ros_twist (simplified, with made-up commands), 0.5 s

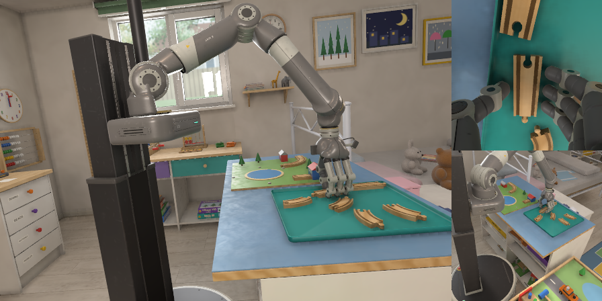R 604 169 808, 0 0 -100, 47 -88 0, 50, tips 0 -38 176, 30 35 178, 0 35 178, -30 36 178. Base. Camera 591 -783 1121, -34 92 -17, 94 33 -10

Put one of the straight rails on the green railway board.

twist: {linear: {x: -0.001, y: 0.001, z: -0.006}, angular: {x: 0.00, y: 0.00, z: 0.00}}
gripper: {position: 0.041}
thumb: {thumb_x: 0.000, thumb_y: 0.012, thumb_z: 0.000}
index: {index_x: 0.000, index_y: -0.010, index_z: 0.000}
middle: {middle_x: 0.000, middle_y: -0.007, middle_z: -0.001}
ring: {ring_x: 0.000, ring_y: -0.007, ring_z: 0.001}
cmd_vel: {linear: {x: 0.000, y: 0.000}, angular: {z: 0.000}}
